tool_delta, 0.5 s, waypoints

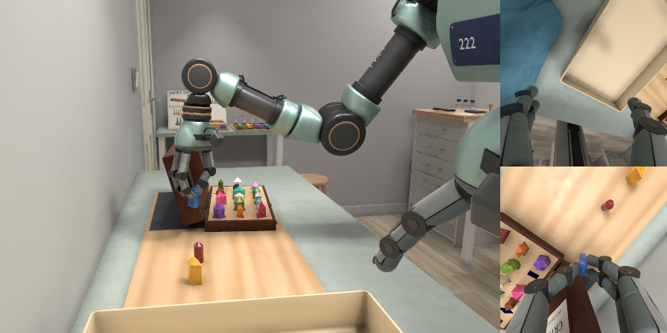R -120 230 817, -7 100 -4, -70 -8 -71, 6, tips 0 -12 146, 12 11 147, -12 11 147. L 161 159 254, -4 97 26, -64 -22 74, 126, tips 0 75 145, 12 -74 147, -12 -74 147. Base. Camera 348, 0 21 98, 100 0 0

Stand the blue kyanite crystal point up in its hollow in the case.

R486429494502502440494t500511496i500492497m500491497 L500500500500500500500 B500500500
